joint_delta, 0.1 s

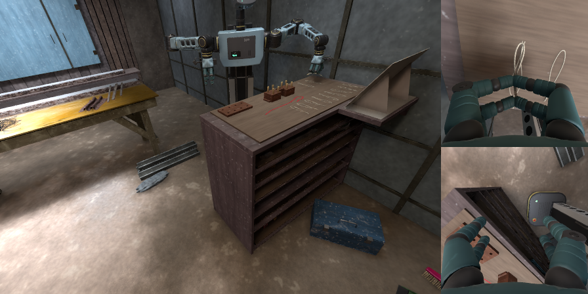R joints 108 61 -98 121 -78 93 59, 398 -215 1029, 0 0 -100, -100 0 0, 89, tips 18 -53 131, 19 53 131, -19 53 131, -19 -53 131. L joints 76 141 -89 129 -87 77 -58, 164 527 946, 0 1 -100, 71 -70 -1, 0, tips 19 2 109, 19 -7 110, -19 -5 110, -19 5 110. Torso joints 697. Base. Camera 1682 -65 1403, -82 -8 -57, -4 100 -8

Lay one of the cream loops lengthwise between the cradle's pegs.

R499500500500500499500501t500500500i500500500m500500500r500500500 L482430568576516524826500t500486486i500521478m500520478r500480478 B500500500
